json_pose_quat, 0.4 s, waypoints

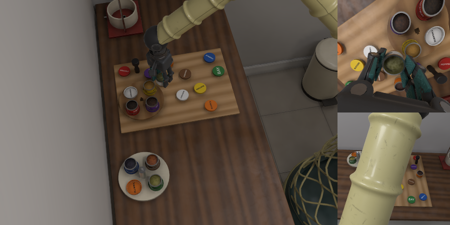R 701 -608 117, -1 0 -100, 51 -86 -1, 45. Base. Camera 974 215 1341, -16 -47 -87, -91 41 -5
{"arm": {"position": [0.701, -0.608, 0.117], "rotation": [0.003, -0.965, -0.264, 0.006], "gripper": 0.045}, "base": [0.000, 0.000, 0.000]}

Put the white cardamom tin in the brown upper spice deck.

{"arm": {"position": [0.791, -0.641, 0.117], "rotation": [0.001, -0.965, -0.263, 0.002], "gripper": 0.032}}
